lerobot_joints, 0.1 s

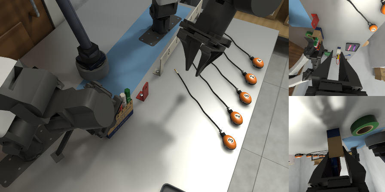R joints 28 -32 148 39 51 -51, 193 -135 56, -2 71 -70, -100 1 4, 34. L joints 35 8 87 65 57 -53, 322 41 175, -7 -61 -79, 100 -8 -3, 24. Camera 451 -304 571, -36 45 -82, 80 60 -2
{"right_j1.pos": 28.4, "right_j2.pos": -32.3, "right_j3.pos": 148.4, "right_j4.pos": 39.1, "right_j5.pos": 50.7, "right_j6.pos": -50.9, "right_grip.pos": 45, "left_j1.pos": 34.9, "left_j2.pos": 7.8, "left_j3.pos": 87.1, "left_j4.pos": 64.7, "left_j5.pos": 57.2, "left_j6.pos": -52.8, "left_grip.pos": 31}

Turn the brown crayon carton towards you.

{"right_j1.pos": 28.4, "right_j2.pos": -32.3, "right_j3.pos": 148.5, "right_j4.pos": 38.8, "right_j5.pos": 50.7, "right_j6.pos": -50.9, "right_grip.pos": 75, "left_j1.pos": 34.9, "left_j2.pos": 7.8, "left_j3.pos": 87.1, "left_j4.pos": 64.7, "left_j5.pos": 57.2, "left_j6.pos": -52.8, "left_grip.pos": 31}
